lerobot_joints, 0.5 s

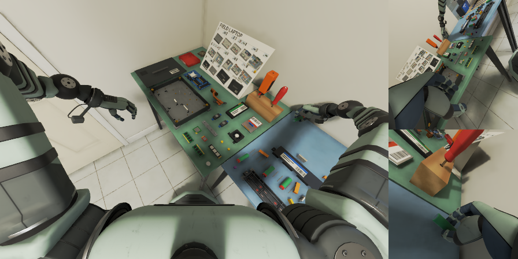R joints 109 48 -17 47 -41 -29 -35, 543 -568 45, 0 -1 -100, 97 23 0, 14, tips 13 24 105, 20 50 105, 6 52 105, -8 34 49. L joints 143 8 -39 105 -67 -30 -66, 445 273 179, 0 0 -100, -34 94 0, 30, tips 12 -18 104, 18 -61 105, 3 -61 105, -10 -61 102. Torso joints 688. Base. Head 0 58. Camera 123 -1 607, 53 0 -85, 0 -100 0
{"right_j1.pos": 109.0, "right_j2.pos": 48.1, "right_j3.pos": -16.9, "right_j4.pos": 46.7, "right_j5.pos": -40.8, "right_j6.pos": -28.9, "right_j7.pos": -34.6, "right_grip.pos": 17, "right_thumb_x.pos": 12.9, "right_thumb_y.pos": 24.1, "right_thumb_z.pos": 104.5, "right_index_x.pos": 19.9, "right_index_y.pos": 49.5, "right_index_z.pos": 105.1, "right_middle_x.pos": 5.8, "right_middle_y.pos": 51.6, "right_middle_z.pos": 104.7, "right_ring_x.pos": -8.0, "right_ring_y.pos": 33.6, "right_ring_z.pos": 48.7, "left_j1.pos": 142.8, "left_j2.pos": 7.5, "left_j3.pos": -39.4, "left_j4.pos": 105.1, "left_j5.pos": -67.5, "left_j6.pos": -30.4, "left_j7.pos": -65.5, "left_grip.pos": 37, "left_thumb_x.pos": 12.0, "left_thumb_y.pos": -18.0, "left_thumb_z.pos": 104.3, "left_index_x.pos": 18.1, "left_index_y.pos": -60.5, "left_index_z.pos": 105.3, "left_middle_x.pos": 3.5, "left_middle_y.pos": -60.8, "left_middle_z.pos": 105.0, "left_ring_x.pos": -10.5, "left_ring_y.pos": -61.3, "left_ring_z.pos": 102.2, "t1.pos": 688.4, "forward.pos": 0.0, "left.pos": 0.0, "turn_left.pos": 0.0, "pan.pos": -0.1, "tilt.pos": 58.1}

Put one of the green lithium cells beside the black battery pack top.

{"right_j1.pos": 126.9, "right_j2.pos": 33.6, "right_j3.pos": -34.6, "right_j4.pos": 82.5, "right_j5.pos": -30.9, "right_j6.pos": -3.6, "right_j7.pos": -24.3, "right_grip.pos": 0, "right_thumb_x.pos": 13.6, "right_thumb_y.pos": 34.3, "right_thumb_z.pos": 102.0, "right_index_x.pos": 19.4, "right_index_y.pos": 45.4, "right_index_z.pos": 103.7, "right_middle_x.pos": 5.5, "right_middle_y.pos": 47.0, "right_middle_z.pos": 102.8, "right_ring_x.pos": -8.1, "right_ring_y.pos": 35.5, "right_ring_z.pos": 47.0, "left_j1.pos": 142.8, "left_j2.pos": 7.6, "left_j3.pos": -39.4, "left_j4.pos": 105.1, "left_j5.pos": -67.5, "left_j6.pos": -30.4, "left_j7.pos": -65.6, "left_grip.pos": 38, "left_thumb_x.pos": 12.1, "left_thumb_y.pos": -17.8, "left_thumb_z.pos": 104.3, "left_index_x.pos": 18.0, "left_index_y.pos": -60.5, "left_index_z.pos": 105.3, "left_middle_x.pos": 3.5, "left_middle_y.pos": -60.8, "left_middle_z.pos": 105.1, "left_ring_x.pos": -10.5, "left_ring_y.pos": -61.1, "left_ring_z.pos": 102.2, "t1.pos": 688.7, "forward.pos": 0.1, "left.pos": -0.1, "turn_left.pos": 0.0, "pan.pos": -0.1, "tilt.pos": 58.1}
